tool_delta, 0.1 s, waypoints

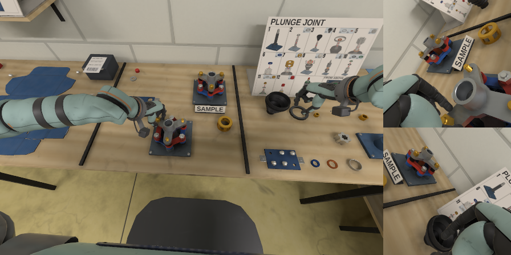R 338 378 301, 0 100 0, -29 0 96, 12, tips 12 22 105, 13 57 105, 6 36 62. L -116 444 294, 0 100 0, -55 0 -84, 13, tips 12 -22 104, 12 -58 106, 5 -37 62. Base. Camera 540, -1 86 52, 100 1 0

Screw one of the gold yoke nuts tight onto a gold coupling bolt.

R499499500500500500499t501501500i500500500m500500500 L496485500500500500498t499500500i500502500m500500500 B500500500
